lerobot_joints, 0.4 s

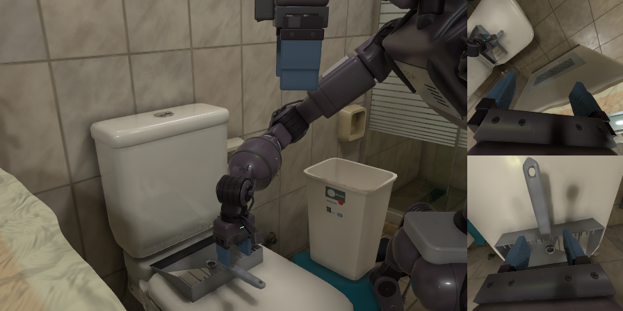R joints 89 24 -67 73 -128 78 -67, 688 58 551, 2 2 -100, 71 71 3, 59. L joints 74 127 -25 118 -59 85 -151, 583 421 1047, 2 0 -100, 0 100 0, 94. Torso joints 63. Camera 624 876 1105, 7 -94 -33, -100 -6 -2
{"right_j1.pos": 88.9, "right_j2.pos": 23.7, "right_j3.pos": -66.8, "right_j4.pos": 73.2, "right_j5.pos": -128.2, "right_j6.pos": 78.4, "right_j7.pos": -67.0, "right_grip.pos": 63, "left_j1.pos": 74.3, "left_j2.pos": 127.4, "left_j3.pos": -25.1, "left_j4.pos": 117.6, "left_j5.pos": -59.0, "left_j6.pos": 85.3, "left_j7.pos": -151.3, "left_grip.pos": 100, "t1.pos": 63.2}

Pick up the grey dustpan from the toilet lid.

{"right_j1.pos": 88.5, "right_j2.pos": 22.1, "right_j3.pos": -67.3, "right_j4.pos": 70.4, "right_j5.pos": -128.2, "right_j6.pos": 77.1, "right_j7.pos": -67.8, "right_grip.pos": 48, "left_j1.pos": 74.1, "left_j2.pos": 127.2, "left_j3.pos": -25.0, "left_j4.pos": 117.5, "left_j5.pos": -59.1, "left_j6.pos": 85.4, "left_j7.pos": -151.2, "left_grip.pos": 100, "t1.pos": 63.2}
